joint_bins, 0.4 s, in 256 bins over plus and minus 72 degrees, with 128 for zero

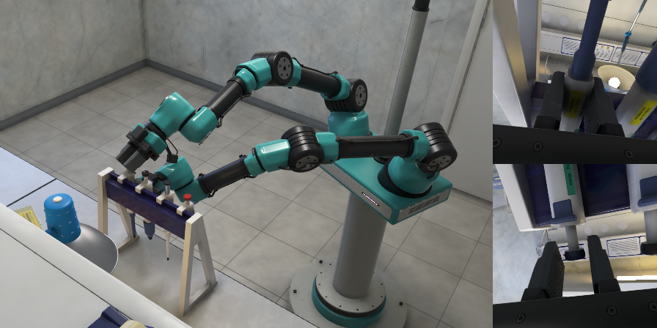R joints -18 62 49 -53 22 39, 962 -33 338, 84 14 -53, -17 99 0, 29. L joints -17 82 46 -134 58 126, 961 -32 201, 92 38 0, -38 92 0, 24. Camera 1315 1055 1118, -46 -68 -57, -84 53 4

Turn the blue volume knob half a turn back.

129 131 110 186 136 61 78 128 128 128 128 128 128 0
